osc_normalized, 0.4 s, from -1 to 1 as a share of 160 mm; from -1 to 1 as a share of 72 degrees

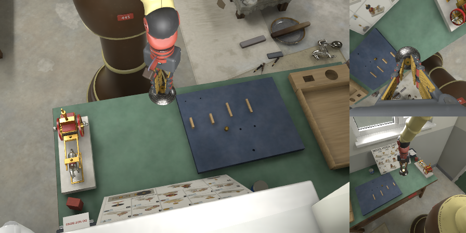R 585 50 250, 0 1 -100, -60 -80 -1, 19. Camera 1151 -96 1126, -46 16 -88, 26 97 4

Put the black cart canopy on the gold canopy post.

[-0.058, -0.645, 0.002, 0.000, 0.002, -0.131, 0.88]
